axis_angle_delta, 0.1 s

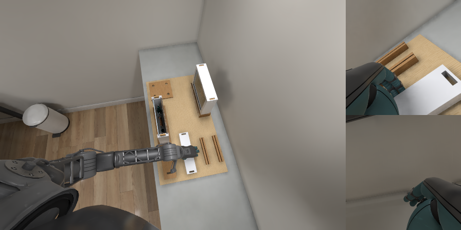R 303 -250 1199, 93 -5 36, -36 0 93, 96, tips 15 -12 123, 21 106 124, 4 106 125, -13 107 122. L 333 -7 26, 1 0 -100, -64 77 0, 61, tips 15 -10 125, 21 -86 126, 4 -86 125, -12 -86 122. Base. Head 29 68. Camera 209 27 914, 32 18 -93, 48 -88 0

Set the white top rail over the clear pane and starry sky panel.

right position: 0.0 0.0 0.0; index: 0.0 0.0 0.0; ring: 0.0 0.0 0.0
left position: -0.1 0.1 -0.3; rotation: 0.95 0.30 -0.02 0.2; gripper: 4.0; thumb: 0.1 -1.6 -0.2; index: 0.0 0.9 0.0; middle: 0.0 0.6 -0.1; ring: 0.0 0.5 0.0
base: 0.0 0.0 0.0
